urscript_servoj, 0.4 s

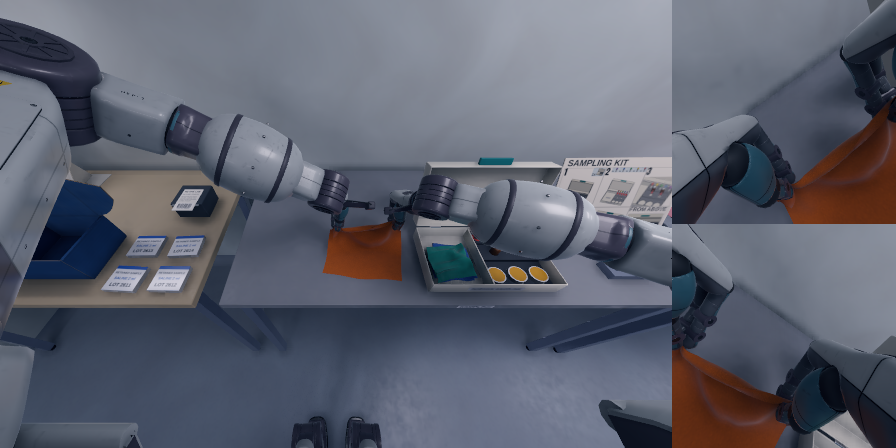R joints 73 58 -80 122 35 -70 69, 612 -194 105, 0 0 -100, 100 4 0, 0, tips 20 50 153, 32 62 155, 5 60 154. L joints 111 26 -124 115 47 -62 105, 614 -8 100, -7 0 -100, -100 3 7, 0, tips 20 -48 154, 31 -63 155, 6 -61 155. Torso joints 546. Base. Head 0 50. Camera 135 0 671, 64 0 -77, 0 -100 0
servoj([1.2680, 1.0114, -1.3957, 2.1333, 0.6057, -1.2171, 1.2036]) # right
rq_move(255) # right
set_thumb([0.020, 0.050, 0.153]) # right
set_index([0.032, 0.062, 0.155]) # right
set_middle([0.005, 0.060, 0.154]) # right
servoj([1.9390, 0.4470, -2.1696, 1.9995, 0.8185, -1.0893, 1.8324]) # left
rq_move(255) # left
set_thumb([0.020, -0.048, 0.154]) # left
set_index([0.031, -0.063, 0.155]) # left
set_middle([0.006, -0.061, 0.155]) # left
set_torso([0.546])
set_base([0.000, 0.000, 0.0000])
set_head([-0.0003, 0.8731])

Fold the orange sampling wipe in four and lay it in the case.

servoj([1.2396, 1.0210, -1.3909, 2.1937, 0.5400, -1.2794, 1.2960]) # right
set_thumb([0.025, 0.079, 0.140]) # right
set_index([0.028, 0.041, 0.145]) # right
set_middle([0.007, 0.051, 0.149]) # right
servoj([1.9645, 0.4569, -2.1819, 2.0121, 0.8981, -1.0403, 1.7626]) # left
set_thumb([0.025, -0.081, 0.140]) # left
set_index([0.028, -0.041, 0.145]) # left
set_middle([0.007, -0.052, 0.149]) # left
set_torso([0.545])
set_base([0.000, 0.000, -0.0001])
set_head([-0.0016, 0.8731])
